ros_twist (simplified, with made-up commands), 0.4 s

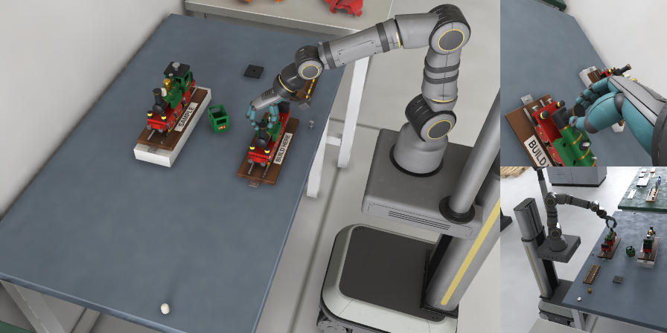R 470 154 155, 0 0 -100, 95 31 0, 22, tips 12 22 104, 20 56 105, 5 57 105. Base. Camera 184 1091 1061, 22 -64 -74, -95 -32 -1

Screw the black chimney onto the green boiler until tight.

twist: {linear: {x: 0.001, y: 0.000, z: -0.001}, angular: {x: 0.00, y: 0.00, z: -0.11}}
gripper: {position: 0.004}
thumb: {thumb_x: 0.003, thumb_y: 0.019, thumb_z: -0.005}
index: {index_x: -0.002, index_y: -0.011, index_z: -0.003}
middle: {middle_x: 0.000, middle_y: -0.010, middle_z: -0.004}
cmd_vel: {linear: {x: 0.000, y: 0.000}, angular: {z: 0.000}}
